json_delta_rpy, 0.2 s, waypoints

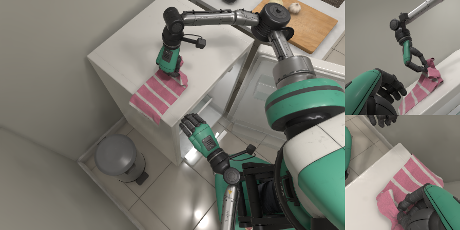R 415 -461 919, -25 -35 -90, 54 72 -43, 0, tips 18 55 118, 23 63 127, 4 46 122, -13 49 122, -27 51 109. L 373 -236 904, 37 -65 -66, -34 57 -75, 39, tips 15 -20 124, 21 -74 125, 4 -74 125, -13 -74 122, -28 -77 109. Camera 425 42 1637, 2 -40 -92, -100 5 -5

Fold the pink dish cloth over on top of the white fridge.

{"right": {"position": {"x": -71.3, "y": -59.8, "z": 1.3}, "rotation": {"roll": -0.1, "pitch": 0.5, "yaw": -3.4}, "thumb": {"thumb_x": 3.1, "thumb_y": 24.8, "thumb_z": -17.6}, "index": {"index_x": -3.6, "index_y": -29.7, "index_z": -13.6}, "middle": {"middle_x": 1.3, "middle_y": -2.4, "middle_z": -2.5}, "ring": {"ring_x": 0.0, "ring_y": 0.9, "ring_z": 0.0}, "little": {"little_x": 0.2, "little_y": 0.9, "little_z": 0.0}}, "left": {"position": {"x": -0.2, "y": 0.0, "z": -0.3}, "rotation": {"roll": 0.1, "pitch": 0.1, "yaw": 0.1}, "thumb": {"thumb_x": -0.1, "thumb_y": 0.5, "thumb_z": 0.0}, "index": {"index_x": 0.2, "index_y": -0.3, "index_z": -0.2}, "middle": {"middle_x": 0.0, "middle_y": 0.2, "middle_z": 0.0}, "ring": {"ring_x": 0.1, "ring_y": -0.5, "ring_z": -0.8}}}
